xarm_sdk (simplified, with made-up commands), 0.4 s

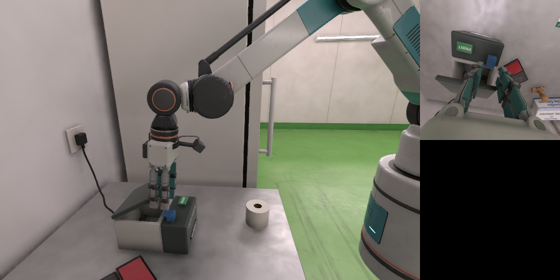R 729 278 166, 11 2 -99, -15 99 0, 38. Camera 471 718 479, 27 -91 -32, -96 -28 -2
arm.set_servo_cartesian([728.7, 277.8, 166.0, 179.9, 6.2, -171.1])
arm.set_gripper_position(271)

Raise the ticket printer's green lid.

arm.set_servo_cartesian([766.7, 282.7, 205.3, 180.1, 14.1, -171.2])
